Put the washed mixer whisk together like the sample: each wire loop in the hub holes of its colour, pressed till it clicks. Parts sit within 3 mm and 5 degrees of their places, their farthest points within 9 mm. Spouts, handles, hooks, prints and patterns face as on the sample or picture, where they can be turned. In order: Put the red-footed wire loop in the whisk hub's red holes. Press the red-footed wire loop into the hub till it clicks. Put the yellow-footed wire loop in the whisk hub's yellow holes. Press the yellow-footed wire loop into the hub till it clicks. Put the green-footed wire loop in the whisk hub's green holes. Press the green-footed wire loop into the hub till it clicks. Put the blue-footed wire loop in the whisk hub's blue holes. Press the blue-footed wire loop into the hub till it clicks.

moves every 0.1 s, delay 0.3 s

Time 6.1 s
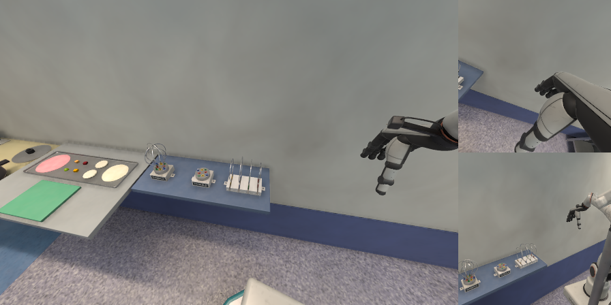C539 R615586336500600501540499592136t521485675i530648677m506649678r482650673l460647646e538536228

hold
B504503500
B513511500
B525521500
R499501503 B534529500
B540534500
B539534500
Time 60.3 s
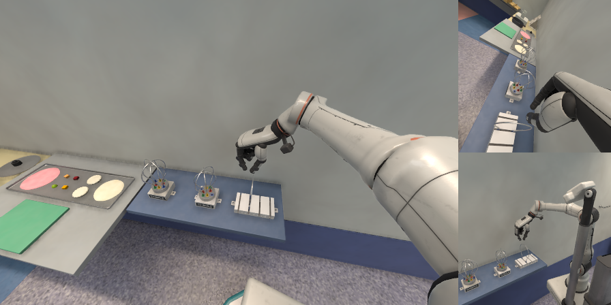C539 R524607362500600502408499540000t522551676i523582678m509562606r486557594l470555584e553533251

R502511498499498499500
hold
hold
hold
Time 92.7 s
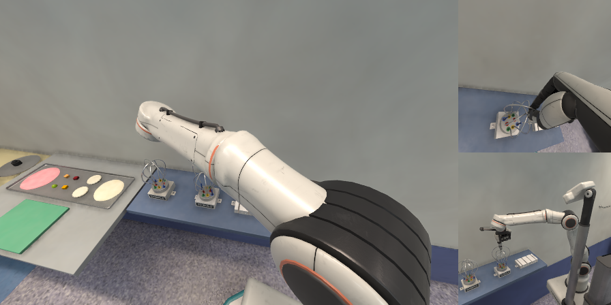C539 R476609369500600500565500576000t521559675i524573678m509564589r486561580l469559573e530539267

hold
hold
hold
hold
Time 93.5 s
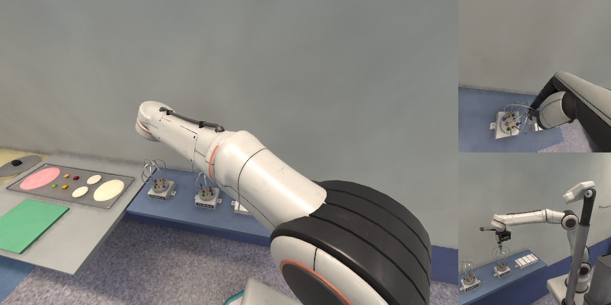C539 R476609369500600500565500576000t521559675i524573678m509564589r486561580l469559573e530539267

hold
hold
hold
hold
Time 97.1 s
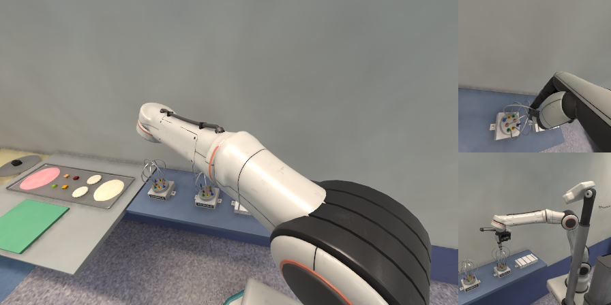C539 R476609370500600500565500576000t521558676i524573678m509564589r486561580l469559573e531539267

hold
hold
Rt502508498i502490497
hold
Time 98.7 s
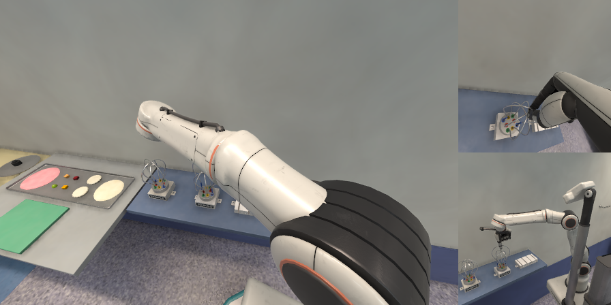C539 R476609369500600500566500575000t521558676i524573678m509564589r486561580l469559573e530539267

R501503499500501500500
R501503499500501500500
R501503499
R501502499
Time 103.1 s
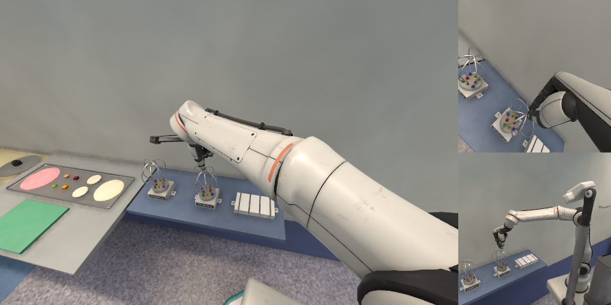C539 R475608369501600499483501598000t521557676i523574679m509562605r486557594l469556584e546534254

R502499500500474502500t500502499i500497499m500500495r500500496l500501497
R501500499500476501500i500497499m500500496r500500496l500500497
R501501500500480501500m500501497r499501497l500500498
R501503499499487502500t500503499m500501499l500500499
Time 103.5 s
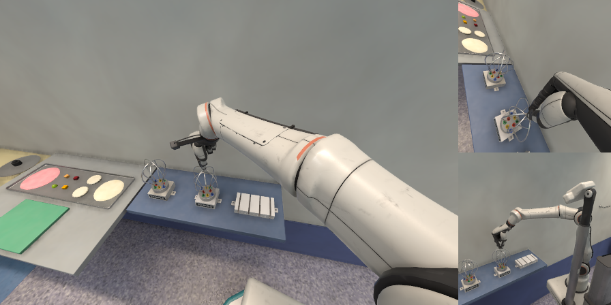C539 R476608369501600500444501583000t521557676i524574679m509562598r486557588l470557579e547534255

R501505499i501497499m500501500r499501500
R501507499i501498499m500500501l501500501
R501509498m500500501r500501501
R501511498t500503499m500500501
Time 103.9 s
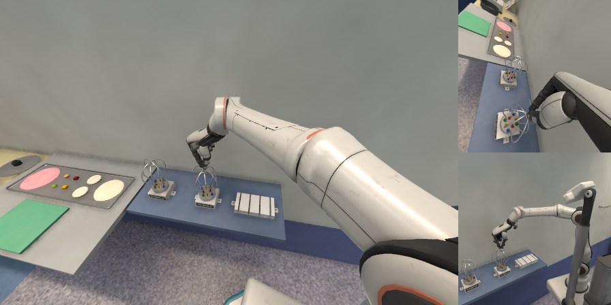C539 R476609370500600500425500566000t521556676i524573678m509562595r486558585l469557577e546534258

R501513498499500499500
R501516498t501505498i501497499m500500501
R501518497t502519493i503483493
R501519497t504532486i506471486m500500499r500501498l500500499
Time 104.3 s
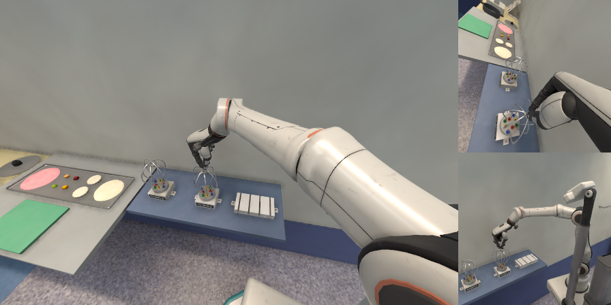C539 R475609370499600501425499566000t521555676i524573678m509562596r486559586l470558578e546534258

Rt504538484i506466483m500500496r500501496l500501497
Rt505533486i506470485
Rt504528489i505474488m500501496r500501497l500501497
Rt504525491i504478490m500501498l500500499
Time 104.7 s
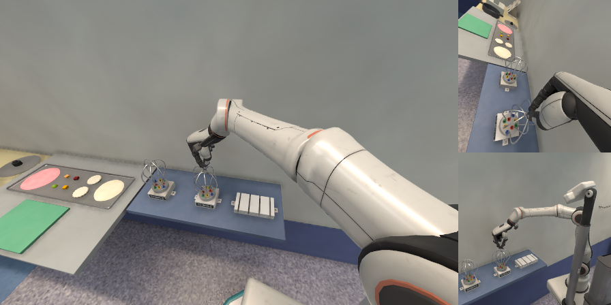C539 R475609370499600502425498567000t520556676i524571677m509563596r486559585l469558577e546534258

R501514498t503519494i503484494m500500501r500500501l501499501
R501506498t502500498i500504499m500499507r500497504l500499502
R500493498t500482501i497517500m500498511r500498509l501498507
R500476498t501478501i497523502m500499511r500499506l500498505
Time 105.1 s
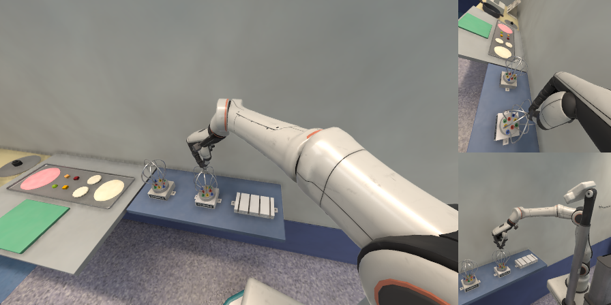C539 R475609371499600501425499567000t521557676i525571677m509563592r486560582l469559574e546534258

R500461494t500483501i497521501r500500504l500499503
R500458488r500500503l500500502
R498465479l501500502
R496472471r500500503l501500502
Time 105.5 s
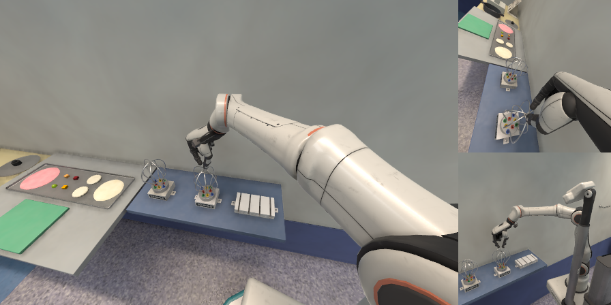C539 R475602369500600500425500566016t521539677i522590679m509561604r486558589l469556580e547534257

R494478465l501500502
R494484464l500500502
R496489470
R498493479
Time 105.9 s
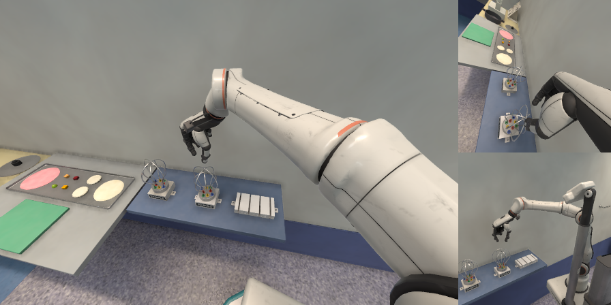C539 R474588359500600500425500566022t521536676i521597678m509562605r486557593l470556583e550533248

R499496488
hold
hold
R501500500500500500500
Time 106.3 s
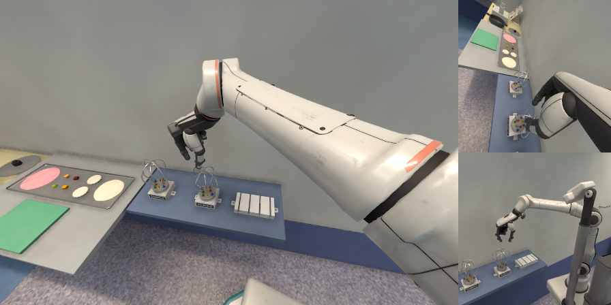C539 R472584348500600500425500567022t521536676i521597678m509562605r486557593l469556584e554533242

hold
hold
hold
hold
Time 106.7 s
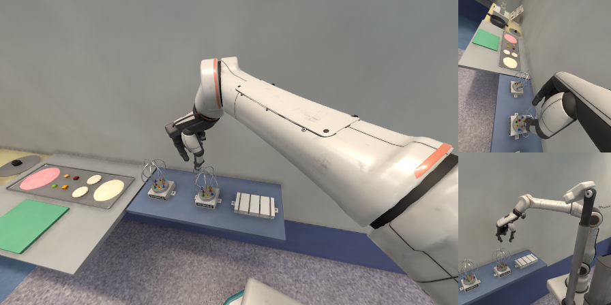C539 R472584347500600500425500566022t521536676i521597678m509562605r486557593l469556584e554533242

hold
hold
hold
hold
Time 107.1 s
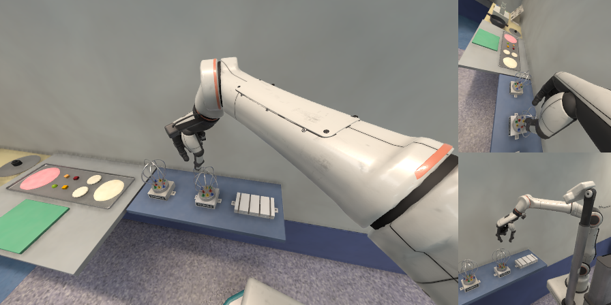C539 R472584347500600500425500566022t521536676i521597678m509562605r486557593l469556584e554533242

hold
hold
hold
hold
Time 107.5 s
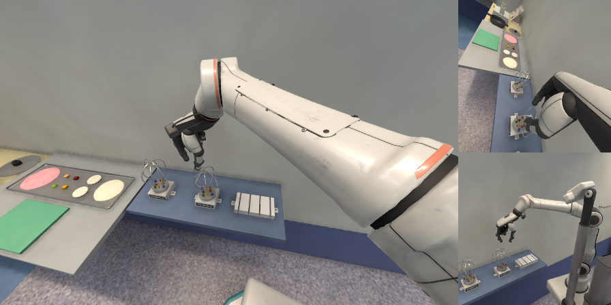C539 R472584347500600500425500566022t521536676i521597678m509562605r486557593l469556584e554533242

done
